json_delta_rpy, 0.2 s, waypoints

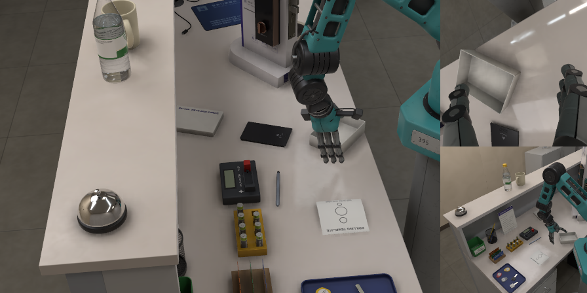R 215 -207 832, -44 9 -89, 83 41 -37, 106, tips 0 -64 122, 19 62 123, 0 63 123, -19 63 123. Camera 1356 502 1894, -56 -54 -63, -66 75 -5

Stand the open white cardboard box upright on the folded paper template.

{"arm": {"position": {"x": -32.0, "y": -23.7, "z": 2.6}, "rotation": {"roll": 16.4, "pitch": 2.2, "yaw": 30.2}, "thumb": {"thumb_x": 0.0, "thumb_y": 0.3, "thumb_z": 0.7}, "index": {"index_x": 0.0, "index_y": -0.1, "index_z": 0.1}, "middle": {"middle_x": 0.0, "middle_y": -0.1, "middle_z": 0.1}, "ring": {"ring_x": 0.0, "ring_y": -0.5, "ring_z": 0.1}}}
